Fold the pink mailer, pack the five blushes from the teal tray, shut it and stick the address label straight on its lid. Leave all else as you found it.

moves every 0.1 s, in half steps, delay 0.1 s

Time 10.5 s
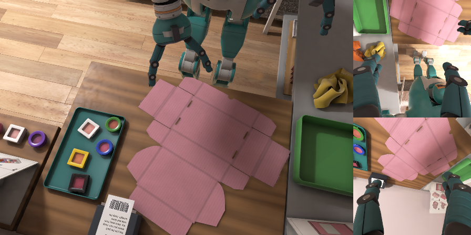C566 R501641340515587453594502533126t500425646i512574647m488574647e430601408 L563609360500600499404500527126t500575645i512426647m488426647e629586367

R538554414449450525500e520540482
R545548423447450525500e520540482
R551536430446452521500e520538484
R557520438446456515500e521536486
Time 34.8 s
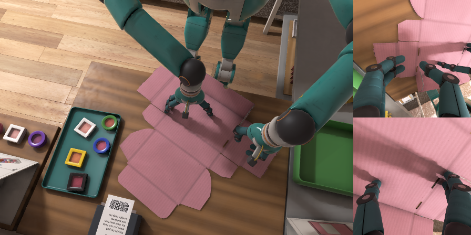C566 R508700345498600500401498515126t500424645i512574647m488574647e458616393 L547675307481597514423476560030t500524646i512478647m488477647e609616353

R538532499503490503500m500494503 L551504505502492499500 B503500478
R538532499503490503500 L549502505502492499500 B503500478
R539532500503490501500 L549502504500492500500 B503500478
R539532499501492502500m500494502 L547502504501492502500e549486514 B503500478
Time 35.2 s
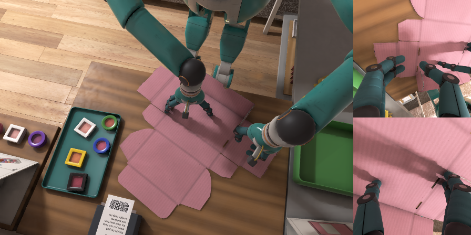C566 R508700345498600500401498515126t500424645i512573647m488574647e460617396 L548676307482597515423476560030t500524646i512478647m488477647e612615350

R535532500501492502500t500506502i500494502 L545504504501492502500 B503500480
R531532501501492502500 L541502503500492500500 B503500482
R527532501504494503500 L537502503502494499500 B503500484
R522532500504494503500 L530502501502494499500 B502500486
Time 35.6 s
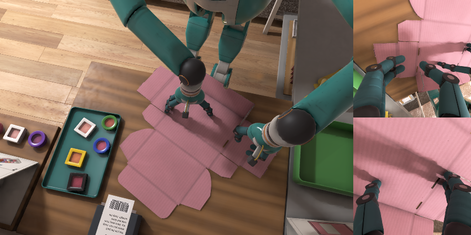C566 R508700345498600499401498516126t500424645i512573647m488574647e461618398 L547676307481597514424476560030t500524646i512478647m488477647e615612348

R516532501t500507503i500495502 L524504499 B502500489
R510532502501498502500 L518504500500498500500 B501500492
R504532503501498502500t500508503m500494502
R499532503
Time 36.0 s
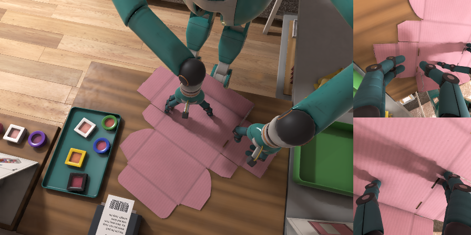C566 R508700345498600500401498516126t500424645i512573647m488574647e463618399 L547676307481597515424476560030t500524646i512478647m488477647e615611346

Ri500496502
hold
Rt500508503
L501502497
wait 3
R498502496500500500500 E507500
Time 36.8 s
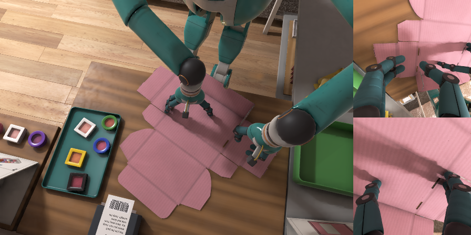C566 R508700345498600499401498516126t500424645i512574647m488575646e463618399 L547676307481597515424476560030t500524646i512478647m488477647e616611346

Rt500509503m500493502 E527500
Rt500507503 E549500
R501506502 E557500
Ri500498501m500498501 E543500
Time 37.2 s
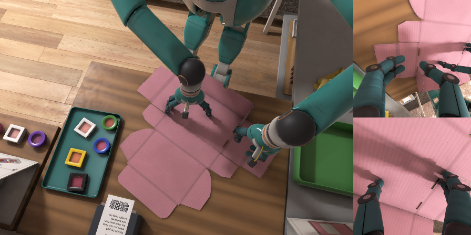C566 R508700345498600499401499516125t500429647i512572648m488570648e462618399 L547675307481597515424476560030t500524646i512478647m488477647e616611346

hold
Rt500502501i500499500m500500501
Ri500499500m500501500
Rt500501500i500501500
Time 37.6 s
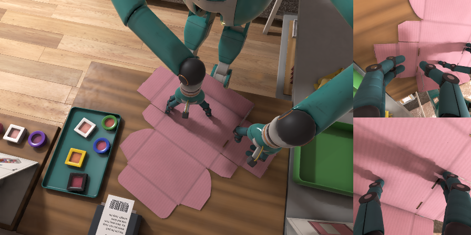C566 R508700345499600499401499516124t500430648i512571648m488571648e462618399 L547675307481597515424476560030t500524646i512478647m488477647e616611346

Rt500500499i500501500m500501499
Rt500499500m500502499
Rt500499499i500501499m500502499 L499504496
R499510502t500499500m500503499 L488522468
R499512502t500498499 L478544437
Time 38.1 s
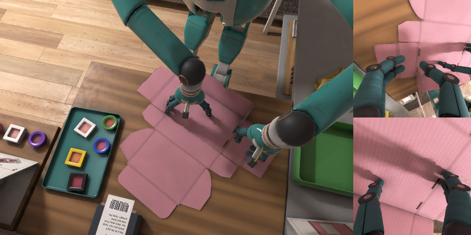C566 R508700345498600499401499516126t500429647i512572647m488572647e462618399 L547676306481597515424476560030t500524646i512478647m488477647e615611346

R498514500i500501499m500503499 L476562430
R500518502i500502499 L480570439
R500520502m500503499 L489574464
R499524502m500503499 L494570485
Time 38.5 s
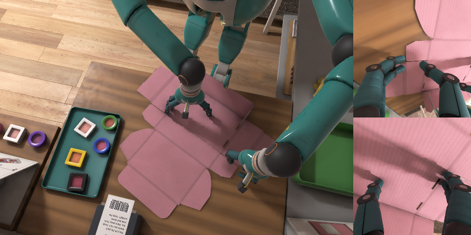C566 R508700345499600499401499516126t500428647i512573646m488573647e462618399 L542689293481597515424475560030t500524646i512478647m488477647e600620343

R499526502m500503499 L499554496
R499528502 L501534498
R499530502t500498499m500503499 L501518498
Ri500501500 Li500497501
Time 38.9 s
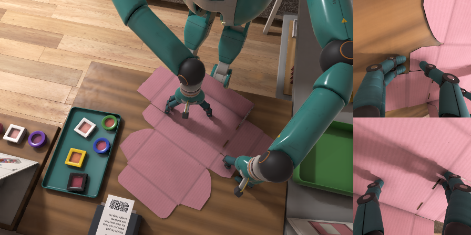C566 R508700345499600498401499516126t500429647i512574646m488574647e463618399 L542697292481597514424476560028t500524646i512480646m488479646e596625343

L498514500502500500500m500497501
L498514500i500495502m500496502
Rt500498500 Li500494502
Lm500495502
Li500493502m500495503
Ri500499501 L492512502m500494503
L486508503i500492503
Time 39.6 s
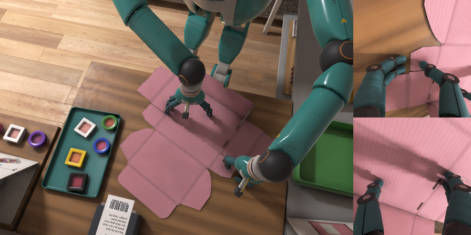C566 R508700345499600498401500516126t500428647i512575646m488574646e463619399 L542697292481597514424477560028t500524646i512480645m488479645e596625343

L481506505m500494503
L479506505i500494502
L483508506
Rm500501500 L485510508i500498501m500499501
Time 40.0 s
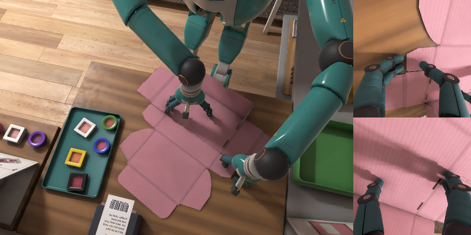C566 R508700345499600498401500516126t500428647i512575647m488574646e463619399 L540696293482597514423477560033t500524646i512474647m488474648e595625343

Rt500498499i500498500 L487510507i500500501
Rt500497499 L487512507i500502500m500501500
L487512507m500502500
L488512509i500503499m500502499
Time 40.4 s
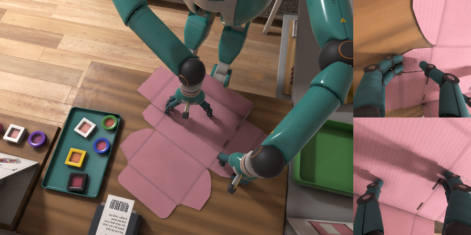C566 R508700345499600498401499516126t500428646i512574646m488574647e463619399 L538696294482597514423477560034t500524646i512473648m488474648e595625343

Li500504499m500504499
L491510506m500505499
Li500506499m500506499
Li500507499m500507499
Ri500498501 Li500508499m500508499
L491508506i500509499m500509499
L491504506i500509499m500510499
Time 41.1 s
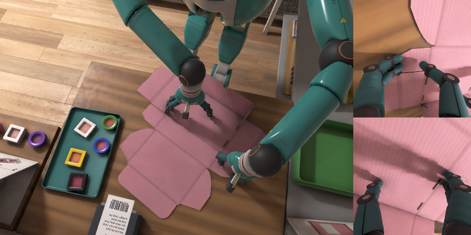C566 R508700345499600499401499516126t500427646i512574646m488574647e463618399 L537696295482597513423477560034t500524646i512473647m488473647e595625343

L491502504i500509499m500509498
L491498504i500510498m500510498
L491496504i500511498m500511498
L489494505i500511497m500511497
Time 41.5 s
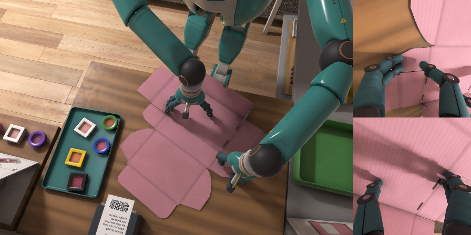C566 R508700345499600499401499516126t500427646i512574646m488574647e463618399 L537695295482597514423477560034t500524646i512474648m488474648e595624342

L489496507i500512497m500512497
Rt500497500i500498502
Li500512496m500512496
Rt500497499 Li500513496m500513496
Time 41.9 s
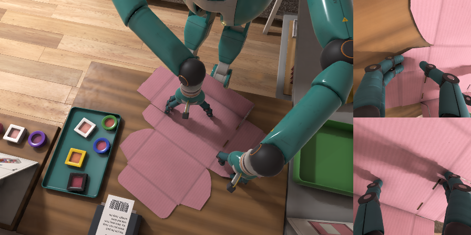C566 R508700345499600499401499516126t500427647i512575647m488574647e463618399 L537694294482597514423477560033t500524646i512474648m488474648e596624342

Rm500501500 L489502507
Rt500497498 L487494507m500513496
Rt500497498i500497501m500500499 L484482510i500513496
Rt500497498i500497500m500500499 L482476511m500513496
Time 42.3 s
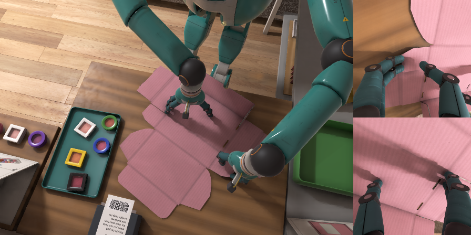C566 R508700344499600499401499516126t500426646i512575647m488575647e463618399 L537693294482597513423477560031t500524646i512476647m488476647e596623342

Rt500497498 L481476513
Rm500500501 L479478514
Ri500496501m500500501 L477480514i500512497
L475484517
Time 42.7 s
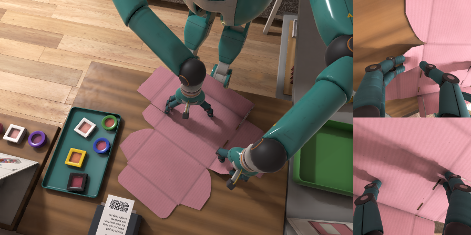C566 R508700344498600499401498516126t500424645i512575646m488575646e463618399 L536687296482597513423478560029t500524646i512478646m488478646e597620342

Rt500498500m500499501 L473486517
L471488518i500508498
Rt500499501 L473492517i500505499m500505499
Rt500500501 L480500511i500501501m500501501
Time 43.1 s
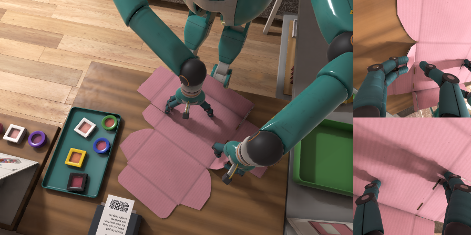C566 R508700344498600499401498516126t500424645i512574646m488575647e463619399 L533682299482597514423477560021t500524646i512486643m488486643e596618342

Rm500499500 Li500498502m500498502
Rt500501500i500497502 L494508501i500495503m500495503
Li500493503m500493503
Li500493503m500492503
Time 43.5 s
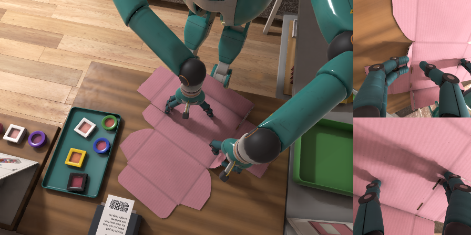C566 R508700344498600498401498516126t500424645i512574646m488575646e463619399 L531681299481597514423477560022t500524646i512485644m488485644e596617342

Rm500498501 L506512492i500493503m500493503
L527518475i500495502m500495502
Rt500501501 L541534465i500497501m500497501
Rt500502501 L541558467i500499500m500499500
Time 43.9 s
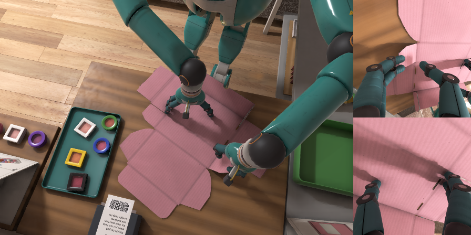C566 R508700344498600498401498516126t500424645i512574647m488575646e463618399 L535683296481597515424476560030t500524646i512477648m488477648e597618342

Rm500498502 L521566484i500500499m500500499
L493556504i500501499m500501499
Rt500502501m500497502 L470528520
Rm500497501 L456498530
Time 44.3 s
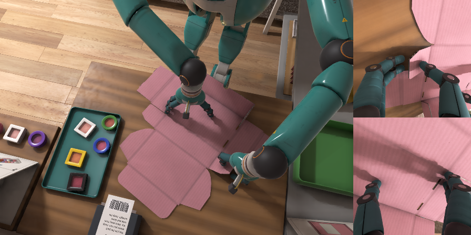C566 R508700344498600498401498516126t500424645i512574647m488575647e463618399 L537695295481597515424476560030t500524646i512477647m488477647e595624342

L451470533
Rt500503501m500497501 L451458535
Ri500496501m500496501 L448468540
L441488544e481488497
